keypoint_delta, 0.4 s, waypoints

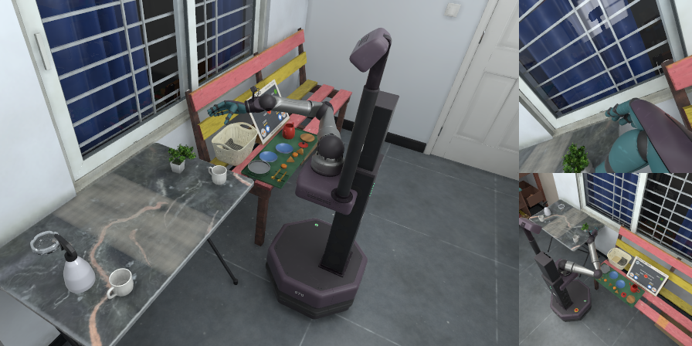R -136 813 1435, -66 38 -64, -72 -9 69, 96, tips 15 -10 123, 21 103 125, 4 104 125, -13 104 122, -28 102 104. Base. Camera 1771, 4 62 79, 100 -7 0

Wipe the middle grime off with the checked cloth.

R500500500t500500501i500500500m499501500r500500500l499500501 B502417501
